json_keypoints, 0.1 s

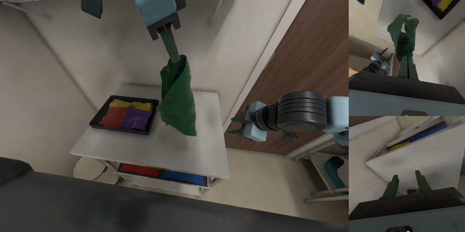R 466 -176 154, 42 25 -87, -90 24 -36, 45. L 452 53 406, 27 -27 -92, 92 36 17, 2. Base. Head 8 50. Camera 177 11 518, 64 9 -76, 15 -99 0
{"right": {"points": [415.9, -205.4, 258.6, 495.1, -183.4, 165.4, 436.3, -167.8, 141.9]}, "left": {"points": [419.6, 85.4, 516.4, 462.5, 56.5, 407.6, 442.5, 48.7, 404.0]}, "base": [0.0, 0.0, 0.000], "head": [0.146, 0.867]}

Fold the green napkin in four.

{"right": {"points": [415.6, -205.4, 258.9, 494.9, -183.4, 165.6, 436.2, -167.7, 142.1]}, "left": {"points": [419.4, 85.3, 516.4, 462.0, 56.3, 407.5, 442.7, 48.8, 404.0]}, "base": [0.0, -0.1, 0.000]}
